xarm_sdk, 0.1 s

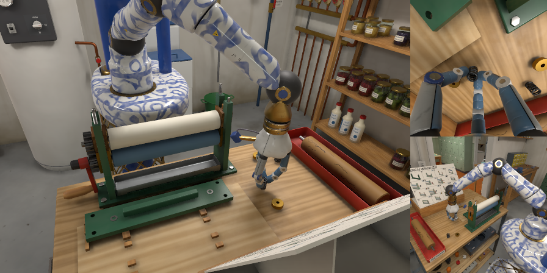R 550 244 40, 0 -1 -100, -47 88 -1, 12, tips 0 -29 146, 6 2 147, -6 2 147. Base. Camera 987 -125 519, -77 34 -54, 39 92 2
arm.set_servo_cartesian([550.3, 243.6, 40.1, -179.3, -0.2, -151.9])
arm.set_gripper_position(69)
arm.move_thumb(0.0, -29.4, 146.0)
arm.move_index(5.7, 1.6, 147.0)
arm.move_middle(-5.7, 1.8, 147.1)
base.move(0.0, 0.0, 0.0)

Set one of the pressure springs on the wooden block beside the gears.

arm.set_servo_cartesian([550.5, 243.6, 83.0, -179.3, -0.2, -151.9])
arm.set_gripper_position(60)
arm.move_thumb(0.0, -21.4, 144.0)
arm.move_index(-6.6, -4.1, 139.8)
arm.move_middle(7.8, -4.1, 139.1)
base.move(0.0, -0.2, 0.0)
